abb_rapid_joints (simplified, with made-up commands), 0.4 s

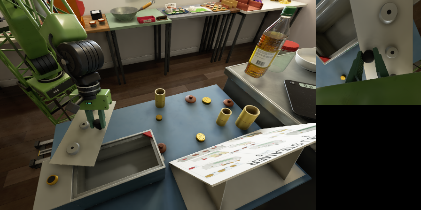R joints 10 28 109 -23 35 66, 799 -181 1080, 13 -25 -96, -84 -54 2, 26. Torso joints 652. Base. Camera 1141 -322 1508, -37 58 -72, 85 53 -1
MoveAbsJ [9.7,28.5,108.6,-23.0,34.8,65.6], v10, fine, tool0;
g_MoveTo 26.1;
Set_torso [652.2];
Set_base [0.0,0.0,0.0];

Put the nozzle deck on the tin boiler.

MoveAbsJ [9.7,32.1,101.0,-23.5,44.1,81.8], v100, fine, tool0;
g_MoveTo 1.5;
